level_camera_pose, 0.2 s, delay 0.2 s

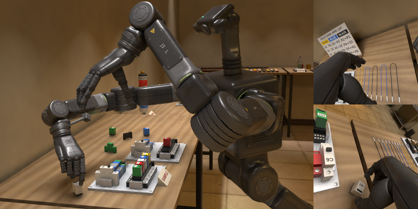R -266 442 1028, 0 100 0, 59 0 -81, 31, tips 15 15 124, 15 78 126, 6 44 74, -10 41 66, -22 39 60. L -126 165 831, 0 100 0, 97 0 25, 96, tips 15 12 123, 21 -106 124, 4 -106 125, -13 -107 122, -28 -104 102. Base. Camera 502, -1 20 98, 100 3 0
R434611507500600500559500419031t500500500i500500500m500500500r500500500l500500500 L469541458500600500597500525096t500500500i500500500m500500500r500500500l500500500 B500500500

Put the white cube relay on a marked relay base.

R433618507500600500559500419019t500507500i500490500 L468541458
